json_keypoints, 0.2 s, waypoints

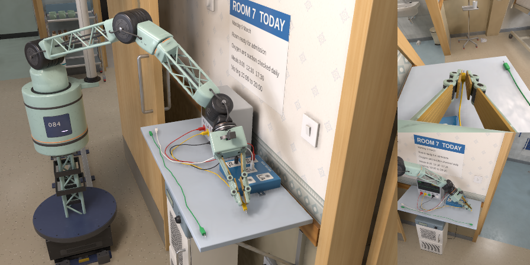R 1118 572 58, 76 -5 -65, -20 -97 -16, 12. Camera 2124 82 883, -84 28 -46, 33 94 -2
{"arm": {"points": [1026.6, 578.1, 135.4, 1120.9, 587.6, 60.2, 1114.7, 557.0, 55.2]}}

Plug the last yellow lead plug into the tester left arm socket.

{"arm": {"points": [1021.4, 592.3, 157.5, 1107.5, 599.8, 73.6, 1101.0, 581.8, 67.7]}}
